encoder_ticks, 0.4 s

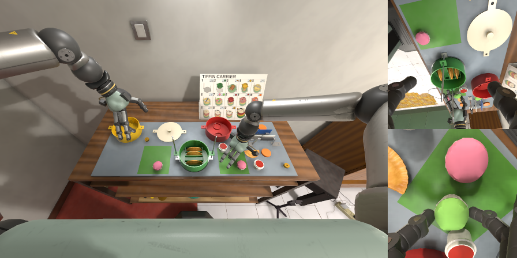R joints 94 41 -121 107 -61 -5 20, 468 -222 49, -1 1 -100, -70 71 1, 42, tips 0 -32 145, 23 89 140, 0 28 146, -23 87 140. L joints 121 55 -119 107 -65 31 -50, 509 235 282, -4 -37 -93, 97 -24 6, 95, tips 0 57 145, 23 -102 130, 0 -56 146, -23 -102 129. Torso joints 802. Base. Head 0 52. Camera 131 1 701, 61 0 -79, 0 -100 0
3113,2513,668,3269,1352,1991,2270,42,0,-32,145,23,89,140,0,28,146,-23,87,140,3426,2677,697,3262,1305,2400,1480,95,0,57,145,23,-102,130,0,-56,146,-23,-102,129,802,0,0,2048,2047,2639

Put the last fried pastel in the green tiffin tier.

3103,2511,666,3261,1360,1986,2265,27,0,-30,145,23,92,138,0,25,146,-23,86,141,3426,2677,697,3262,1305,2400,1481,96,0,58,145,23,-102,130,0,-56,146,-23,-102,130,802,0,0,2048,2048,2640
